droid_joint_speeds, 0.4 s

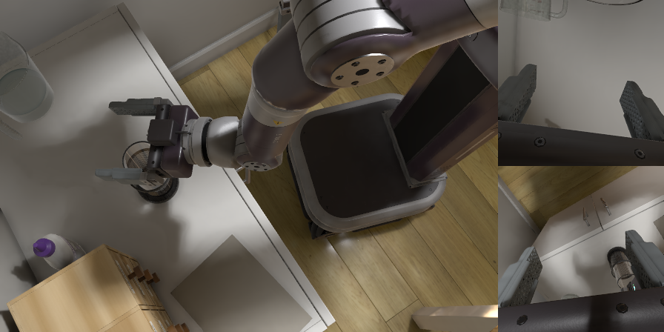R joints -32 10 33 104 0 33 32, 350 -10 357, 0 0 -100, 0 100 0, 94. L joints -5 59 43 70 -16 -68 2, 619 83 237, 91 -34 -25, 35 94 0, 94. Torso joints 919. Camera 483 368 911, -7 -28 -96, -97 25 0

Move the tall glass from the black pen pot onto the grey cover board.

[0.00, 0.00, 0.00, 0.00, 0.00, 0.00, 0.00, 0.00, 0.00, 0.50, -0.11, -0.39, 0.00, 0.00, 0.00, 0.00, 0.000]
